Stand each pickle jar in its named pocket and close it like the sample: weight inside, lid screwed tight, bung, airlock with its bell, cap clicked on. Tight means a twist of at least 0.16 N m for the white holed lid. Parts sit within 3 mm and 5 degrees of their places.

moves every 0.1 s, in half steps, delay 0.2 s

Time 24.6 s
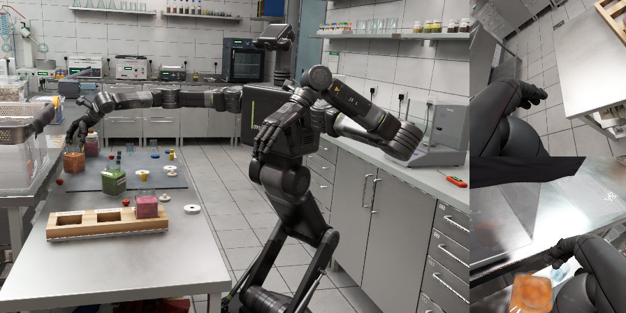C515 R335610686479594472420500561070t515504624i524590625m506590625r490540566l479539560e431562728 L531567525500600500588500548096t515512623i521394624m504394625r487393622l472396602e620558540

R501506498
hold
hold
hold
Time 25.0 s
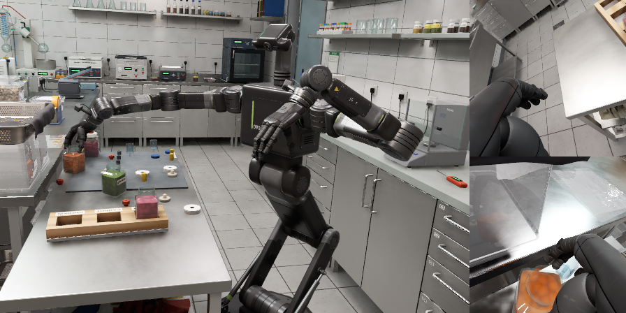C515 R334615685479594472420500561070t515504624i524590625m506590625r490540566l479539560e431564726 L531567525500600500588500548096t515512623i521394624m504394625r487393622l472396602e620558540

hold
hold
hold
R501496498
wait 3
Rt500503500i500497500m500497500
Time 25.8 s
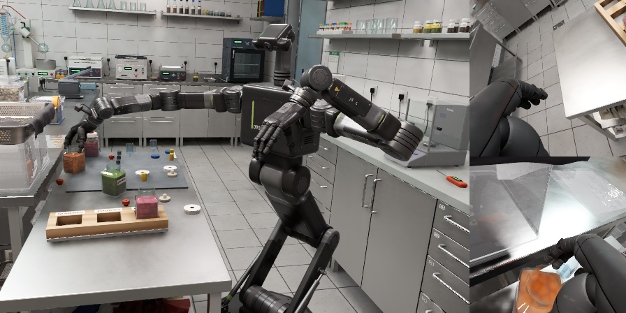C515 R334615685479594472420500561070t515504624i524590625m506590625r490540566l479539560e431564726 L531567525500600500588500548096t515512623i521394624m504394625r487393622l472396602e620558540

Rt500505500i500495500m500495500
Rt500505500i500495500
Rt500505500i500495500m500495500
Rt500505500i500495500m500495500
Rt500505500i500495500m500495500
Rt500504500i500495500m500495500
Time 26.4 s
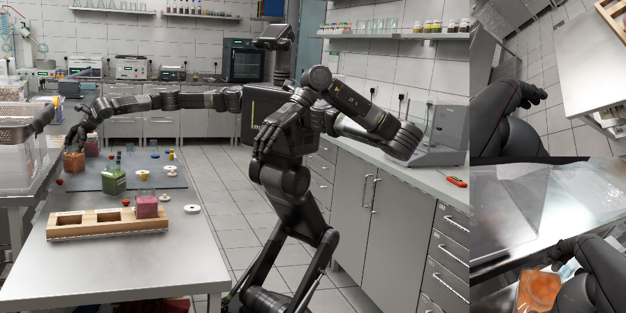C515 R334615685479594472420500561061t515509624i524585625m506585626r490540566l479539560e431564726 L531567525500600500588500548096t515512623i521394624m504394625r487393622l472396602e620558540

Rt500504500i500495500m501500500
R502498499t500504500i500501500
Rt500504500i500502500
Rt501515498i499491499m499491498r500500499l500501499
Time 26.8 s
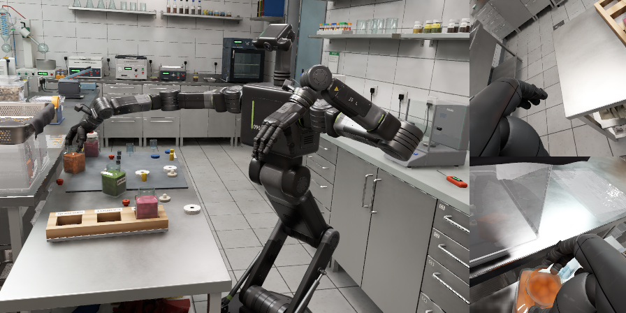C515 R334615685479594472420500561049t515515624i524578625m506581626r490540566l479539560e431564726 L531567525500600500588500548096t515512623i521394624m504394625r487393622l472396602e620558540

Rt503532492i498481497m499482495r500500497l501500497
Rt504544483i498475494m499476492l501500497
Rr500500497l501501497
Rt505545482i497475494m500476492r500500497l501501497
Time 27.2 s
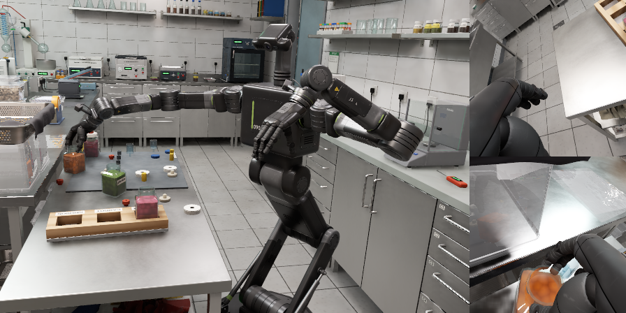C515 R334615685479594472420500561045t515518624i524577625m506579625r490540564l479539558e431564726 L531567525500600500588500548096t515512623i521394624m504394625r487393622l472396602e620558540

Rr500500497
Rr500500497l500500498
R500494500
R500490500r500501497l500500498
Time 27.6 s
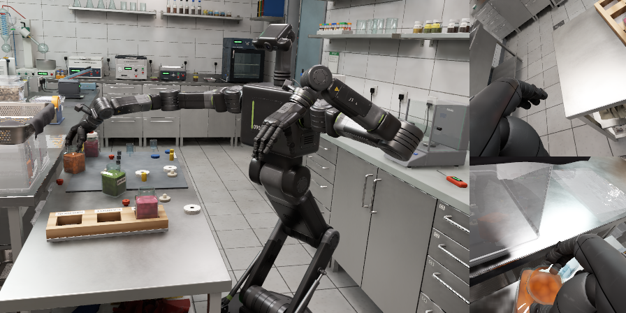C515 R334615685479594472420500560044t515519624i524577625m507579625r490540561l479540554e431564726 L531567525500600500588500548096t515512623i521394624m504394625r487393622l472396602e620558540

R502480499
R502468499
R502450499r499501499l500501499
R504436501
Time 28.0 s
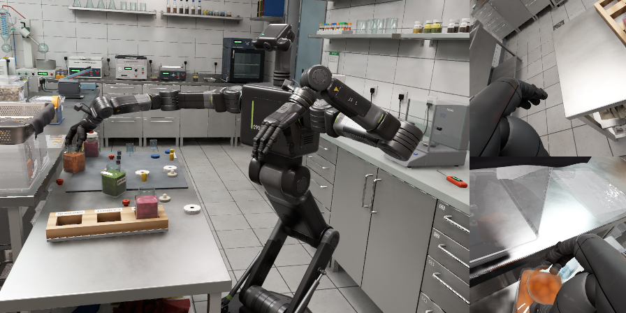C515 R334614685480594472420500561044t515519624i524577625m507578625r490541557l479540552e431564726 L531567525500600500588500548096t515512623i521394624m504394625r487393622l472396602e620558540

R504450501
R504474499r500501499l500501499
R504492499502500499500
hold
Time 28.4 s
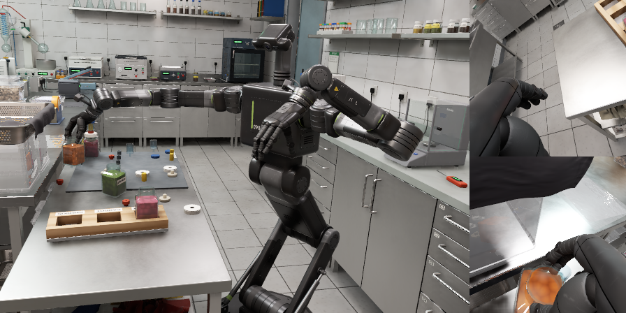C515 R334605685479594472421500561044t515519624i524577625m507578625r490542557l478541551e431561727 L531567525500600500588500548096t515512623i521394624m504394625r487393622l472396602e620558540

R502494499
hold
hold
hold
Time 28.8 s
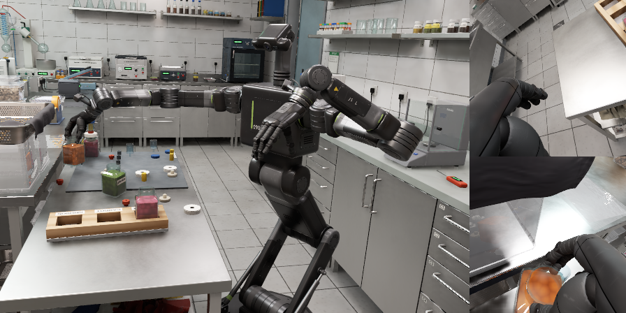C515 R334605685480594473421500561044t515519624i524577625m507578625r490542556l478542551e431561727 L531567525500600500588500548096t515512623i521394624m504394625r487393622l472396602e620558540

hold
R504492501
hold
hold
hold
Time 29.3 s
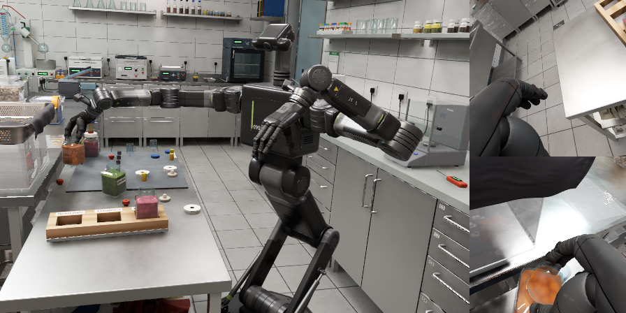C515 R334605685479594473421500561044t515519624i524577625m507578625r490542556l478542551e430561727 L531567525500600500588500548096t515512623i521394624m504394625r487393622l472396602e620558540

R518486476500496500500
R533476450500492500500
R546468425500488500500
R553462413500488500500
R557462407500486500500
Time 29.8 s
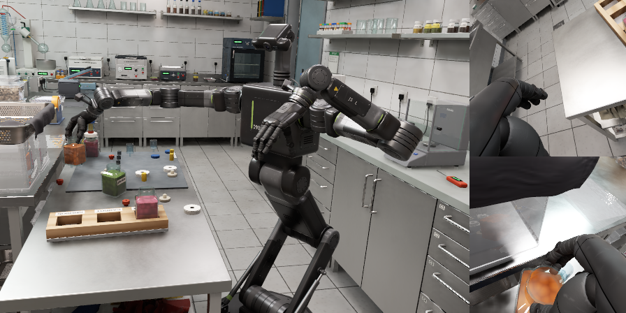C515 R336604681480594473419500559044t515519624i524577625m507578625r490542556l478542551e431561727 L531567526500600500588500548096t515512623i521394624m504394625r487393622l472396602e620558540

R559462405498486501500
R557462407498486501500
R557462405500486500500
R555462408500486500500
